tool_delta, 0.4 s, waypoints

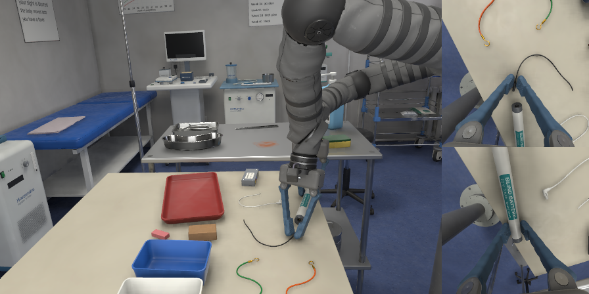R 241 474 943, 0 100 0, -92 0 38, 24. L 155 478 737, -15 97 -20, -81 0 59, 6. Camera 492, -2 32 95, 100 5 0

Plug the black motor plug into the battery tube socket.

R500500500500500500476 L490473500506500477502
